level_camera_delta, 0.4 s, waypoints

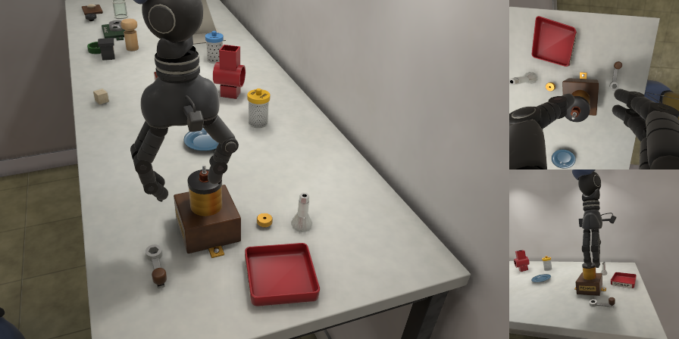R -100 462 599, 0 100 -3, -95 -1 -33, 67, tips 0 -45 177, 15 44 178, -15 44 178. Base. Camera 618, 1 59 80, 100 -2 0

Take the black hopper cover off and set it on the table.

R524516547503500500501t500500500m500500500 B500500500
